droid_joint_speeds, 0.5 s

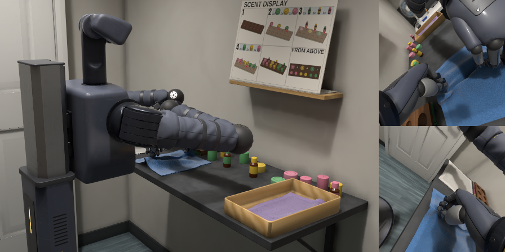R joints 76 13 -83 115 69 -64 17, 346 131 846, 0 0 -100, 8 100 0, 0, tips 17 51 120, 22 59 126, 4 51 122, -12 52 122, -28 54 109. L joints 76 45 -76 97 108 -69 -49, 502 118 846, 0 0 -100, 8 100 0, 0, tips 16 -53 122, 23 -54 127, 6 -50 125, -12 -47 122, -28 -49 109. Torso joints 571. Base. Camera -527 -1153 1342, 62 75 -24, 77 -63 1

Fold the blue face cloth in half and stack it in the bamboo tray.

[0.00, 0.00, 0.00, 0.00, 0.00, 0.00, 0.01, 1.00, 0.000, 0.000, 0.000, 0.000, -0.003, -0.001, 0.000, 0.000, 0.000, 0.000, -0.003, 0.000, 0.000, 0.000, 0.000, 0.00, 0.00, 0.00, 0.00, 0.00, -0.01, 0.00, 1.00, -0.010, 0.049, 0.034, 0.003, -0.033, 0.019, -0.001, -0.016, 0.009, 0.000, -0.006, 0.000, 0.000, -0.008, 0.000, 0.000, 0.000, 0.000, 0.000]
